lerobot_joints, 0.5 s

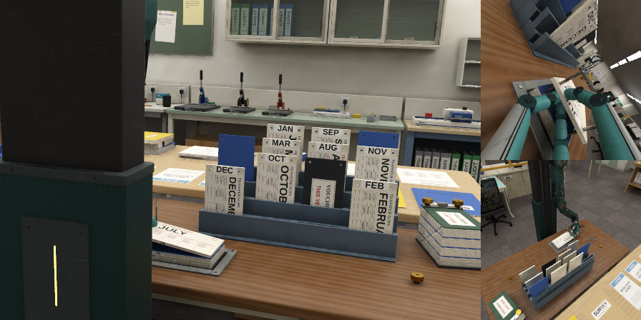R joints -82 -1 50 -62 -87 -150, 263 31 53, 43 -89 -16, -79 -46 41, 1, tips 0 -6 151, 13 7 152, -5 3 149. Torso joints 783. Base. Camera -815 -430 461, 96 21 -19, 23 -97 4
{"j1.pos": -82.0, "j2.pos": -0.8, "j3.pos": 50.1, "j4.pos": -62.1, "j5.pos": -87.2, "j6.pos": -149.9, "grip.pos": 1, "thumb_x.pos": 0.0, "thumb_y.pos": -6.1, "thumb_z.pos": 150.7, "index_x.pos": 12.7, "index_y.pos": 7.3, "index_z.pos": 151.9, "middle_x.pos": -5.2, "middle_y.pos": 3.0, "middle_z.pos": 149.4, "t1.pos": 783.1, "forward.pos": 0.0, "left.pos": 0.0, "turn_left.pos": 0.0}

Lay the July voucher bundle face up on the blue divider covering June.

{"j1.pos": -82.4, "j2.pos": 1.2, "j3.pos": 49.7, "j4.pos": -62.2, "j5.pos": -87.7, "j6.pos": -149.3, "grip.pos": 0, "thumb_x.pos": 0.0, "thumb_y.pos": -8.1, "thumb_z.pos": 148.3, "index_x.pos": 4.8, "index_y.pos": 2.9, "index_z.pos": 146.5, "middle_x.pos": -4.2, "middle_y.pos": 3.0, "middle_z.pos": 147.0, "t1.pos": 782.6, "forward.pos": -0.1, "left.pos": 0.0, "turn_left.pos": 0.0}
